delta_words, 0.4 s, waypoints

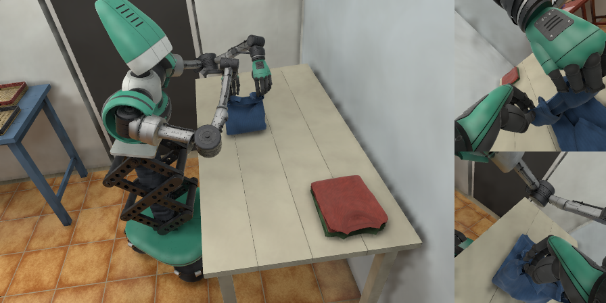R -76 763 1268, 0 100 -5, -10 5 99, 0, tips 17 43 123, 25 57 126, 3 56 126, -12 49 122, -28 51 109. L 60 764 1285, 0 99 -10, -10 10 99, 0, tips 16 -46 121, 21 -58 126, 3 -54 124, -12 -51 122, -28 -53 109. Base. Camera 1751, -7 65 76, 99 11 0

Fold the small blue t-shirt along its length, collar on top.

R left 4 down 11 away 43 tipnear 1t502524488i495482492m501491496r500500500l500500500 L left 4 down 11 away 43 tipnear 1t503480490i499517493m501505497r500500500l500499500
